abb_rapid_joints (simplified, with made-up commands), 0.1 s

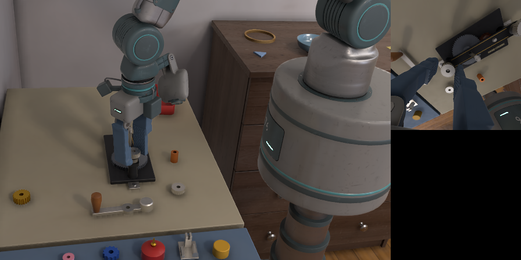R joints -18 39 114 -4 31 -118, 488 139 72, -4 -6 -100, -64 -76 7, 38. Torso joints 257. Base. Camera 523 991 652, -15 -84 -52, -99 11 10
MoveAbsJ [-18.0,38.5,114.2,-4.4,30.5,-118.1], v10, fine, tool0;
g_MoveTo 38.1;
Set_torso [257.1];
Set_base [0.0,0.0,0.0];

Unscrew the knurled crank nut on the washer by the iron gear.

MoveAbsJ [-18.0,38.6,114.2,-0.7,31.1,-93.0], v150, fine, tool0;
Set_base [-0.1,0.0,0.0];
